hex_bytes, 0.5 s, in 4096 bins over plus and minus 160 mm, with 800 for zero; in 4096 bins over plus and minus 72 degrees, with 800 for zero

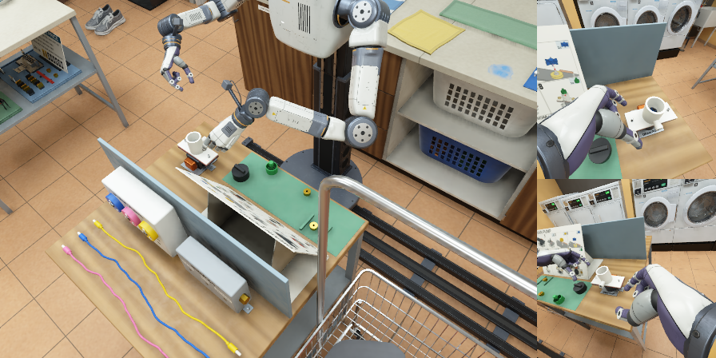R -377 959 1177, 56 67 -49, -66 0 -75, 21, tips 15 22 124, 15 72 125, 6 43 75, -10 40 67, -21 39 60. L -265 1004 941, -42 81 40, 64 -4 77, 50, tips 15 -2 126, 16 -89 126, 6 -43 75, -10 -40 66, -21 -39 60. Base. Camera 1146, -7 79 61, 100 8 0

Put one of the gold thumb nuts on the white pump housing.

800800800800800800C64800800800800800800800800800800800800800800800381979651766657976B448037577FD7FA8AB7FE800800800800800800800800800800800800
